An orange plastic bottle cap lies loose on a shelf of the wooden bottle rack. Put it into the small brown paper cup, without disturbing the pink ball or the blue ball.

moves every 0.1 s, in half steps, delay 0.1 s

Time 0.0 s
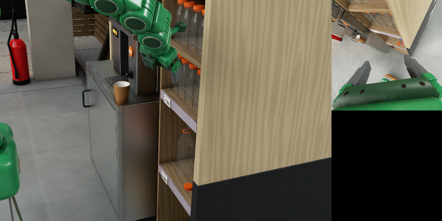C525 R500605552509575566581533451094e434526494

hold
R504512507497504499500
R508532520495512498500
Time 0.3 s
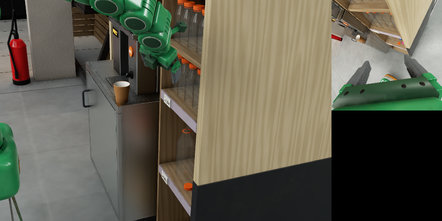C525 R500606553510575565580533450094e434526494

R514556535491522496500
R515578546488528495500
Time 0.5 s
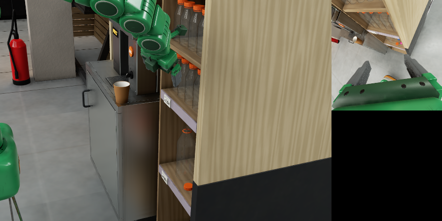C525 R502612557516577562577530443094e435527498

R516588552487530493500
R515592553486532491500
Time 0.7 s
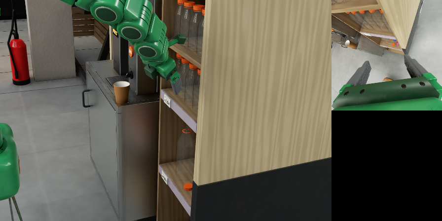C525 R504622562524579556571525434094e436529505

R512590553486530491500
R509592552486528491500
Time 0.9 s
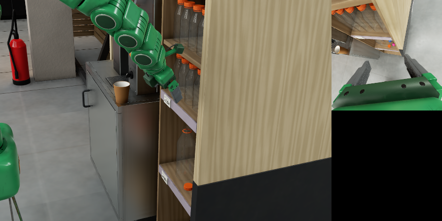C525 R505632568532581549563520425094e439531514

R510592553488528490500
R507594553488526490500
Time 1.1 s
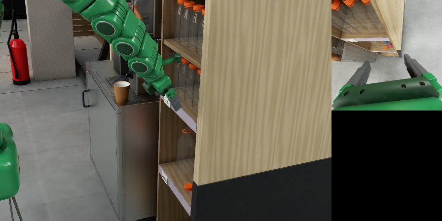C525 R507642574539582542556515418094e442535523

R506594551488526490500
R505594552490526489495
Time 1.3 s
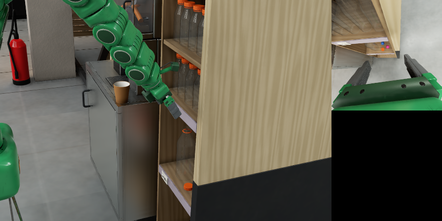C525 R507653579545582534548509413094e446541533

R506590551492524489500
R504594550492522489489e535572601
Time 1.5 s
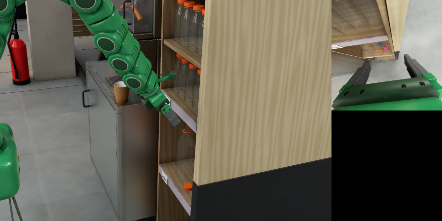C525 R508662585551581527541505409089e450548543

R504594550493522490500
R503596553493520490495
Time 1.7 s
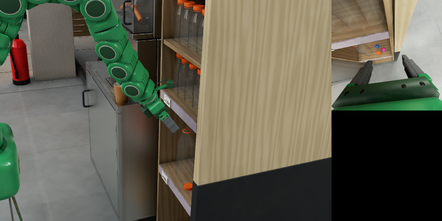C525 R509672590556580521533501406083e453556554

R503596548494520489500
R503594548496520488494e526598588
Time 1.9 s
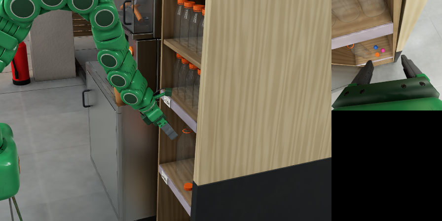C525 R509683595560579515527498404078e457566564

R506596549496518488500e521602591
R507596548496518488494e517606588
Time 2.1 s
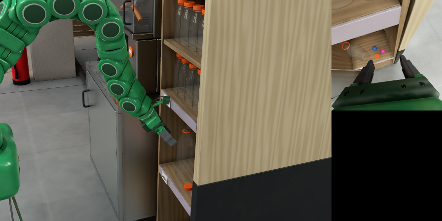C525 R510693600564576509520495402072e459577574

R509594547498516488500e510606583
R508598545501516488494e504610586
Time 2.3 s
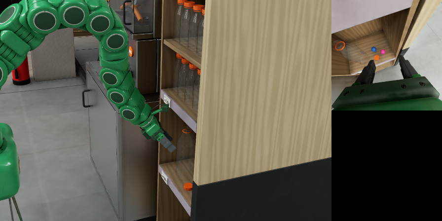C525 R511704605567574505514494401066e461589583

R512594544501514488500e496608583
R513592543502514487500e491606582
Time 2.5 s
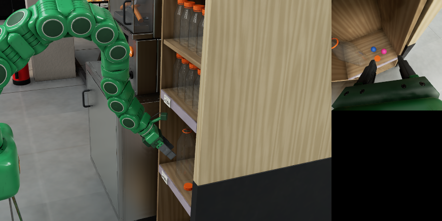C525 R513714610571571501508493401060e461600592

R512592541503512489500
R519586540503510489500
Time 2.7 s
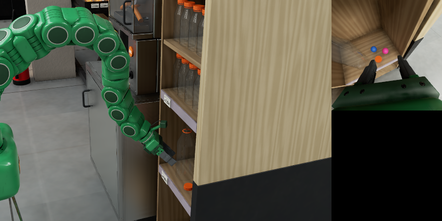C525 R515724615573568498503494400060e459612601

R519580535506508490500
R521578532506508490500
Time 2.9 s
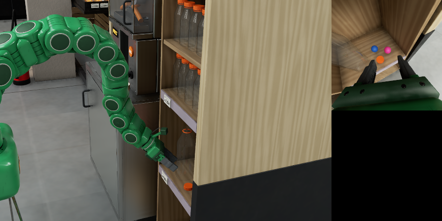C525 R517733618576565497499496400060e457622608

R519566528507508492500
R514550522506504495500
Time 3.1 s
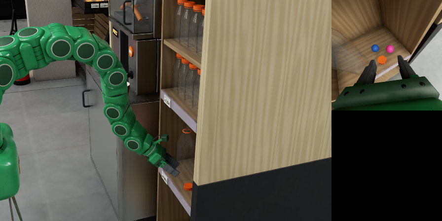C525 R519740621577563496496498400060e454631615

R511530512504502495500
R504514507
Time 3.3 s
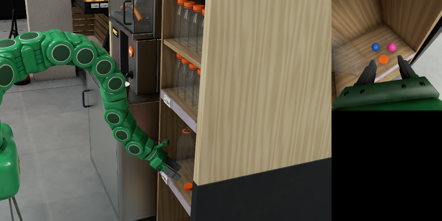C525 R521744623578562496495500400060e453636617

hold
R500500500
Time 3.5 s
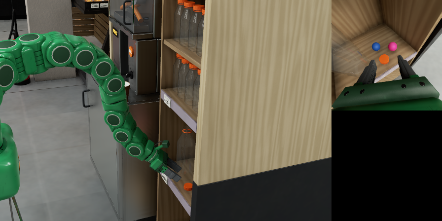C525 R521744623579562496495500400060e453637618

hold
R505508502
R521530505
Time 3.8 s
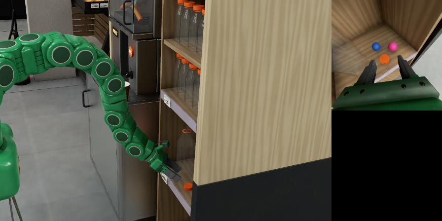C525 R521745623579562496495500400060e453638618

R535550511
R543556513497500499500
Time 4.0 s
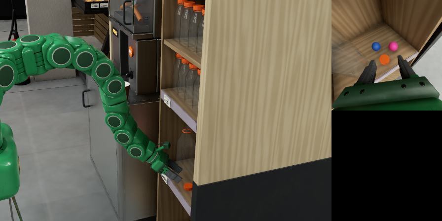C525 R524749624579562496495500400060e452644620

R542548512
R533536507
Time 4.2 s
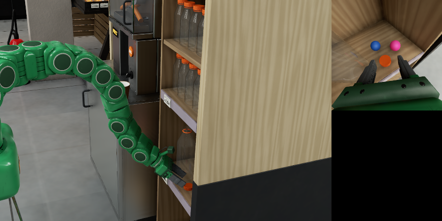C525 R529755625579561495494499400060e452652622

R524520508
R513514502
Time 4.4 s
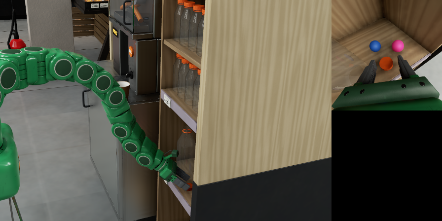C525 R533758626579561495494499400060e452655623

R508508503
hold
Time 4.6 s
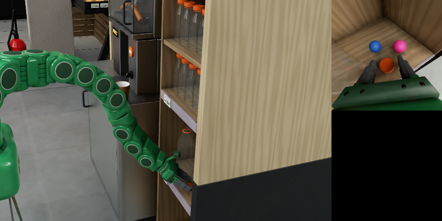C525 R534760626579561495494499400060e452657623

hold
R500498500502500499476
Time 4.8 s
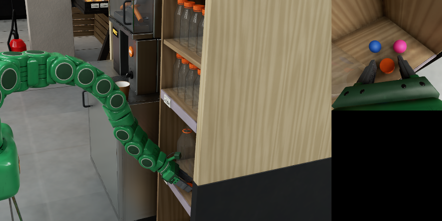C525 R534760626579561495495499400060e452657623

hold
hold
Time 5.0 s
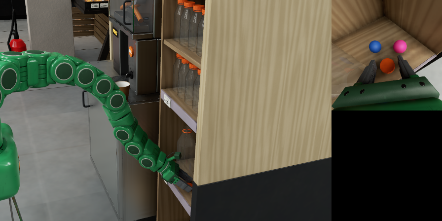C525 R534760626579561495494500400047e452657623

hold
hold
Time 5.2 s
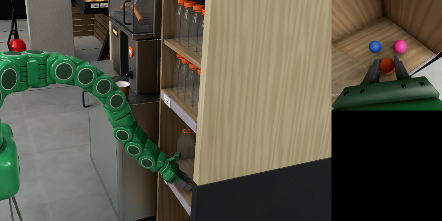C525 R534760626579561495495500400040e452657623

R501500502500500500495
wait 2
R491484496499498503500
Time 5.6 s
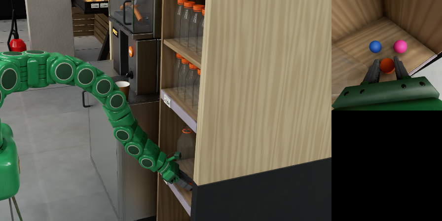C525 R534760627579561496495500400040e452657623

R480464492
R468446494498494501500e494434480
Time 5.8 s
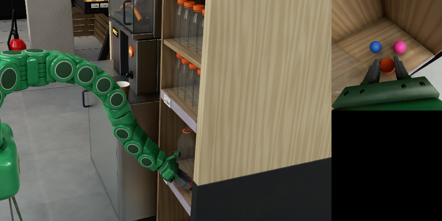C525 R532756626579562497496500400040e453651622

R454436495496490502500e481424469
R450432499497490504500e475422461
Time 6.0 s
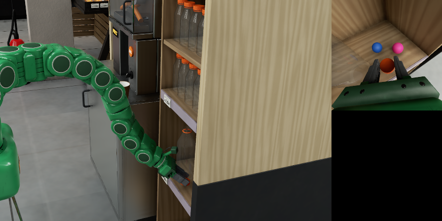C525 R527748626579562499500499400040e451643618

R448442500497490504500e484430457
R453444505497488504500e495434453
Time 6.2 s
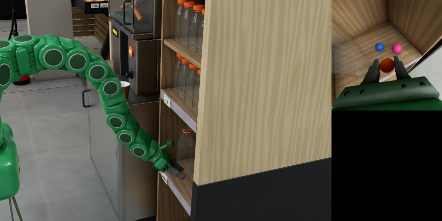C525 R522742626578563502504498400040e450635613

R449446506497488504500e501436445
R448444509497486504500
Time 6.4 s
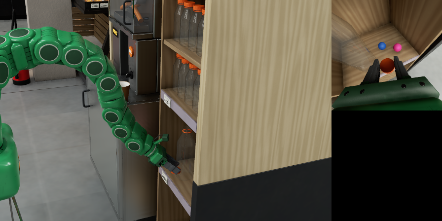C525 R516736627577564505508498400040e450628607

R447442515497484504500
R445436515497484504500
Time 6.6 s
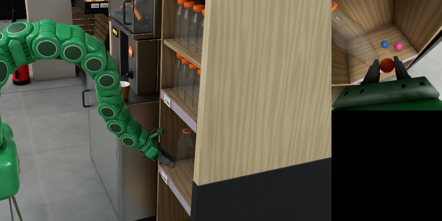C525 R511729628576565509514497401040e451622601

R434430521498482505500
R432422525499480503500
